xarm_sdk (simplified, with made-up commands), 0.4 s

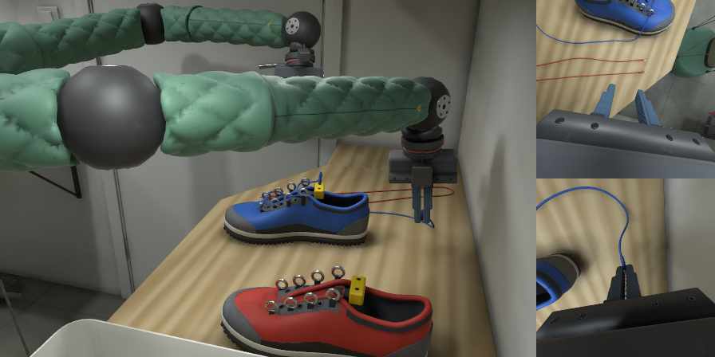R 1018 184 75, 11 1 -99, 98 -14 11, 4. L 761 446 173, -2 -37 -93, -100 5 0, 36. Base. Camera 862 -610 467, -15 91 -38, 99 15 -1
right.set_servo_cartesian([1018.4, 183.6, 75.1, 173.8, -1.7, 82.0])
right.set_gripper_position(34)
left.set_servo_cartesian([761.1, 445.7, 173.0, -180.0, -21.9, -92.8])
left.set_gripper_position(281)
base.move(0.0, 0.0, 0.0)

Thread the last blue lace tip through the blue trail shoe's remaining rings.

right.set_servo_cartesian([986.6, 267.2, 104.7, 165.8, -4.1, 83.7])
right.set_gripper_position(2)
left.set_servo_cartesian([761.0, 444.9, 173.7, -179.9, -21.9, -92.8])
base.move(0.0, -0.1, -0.1)
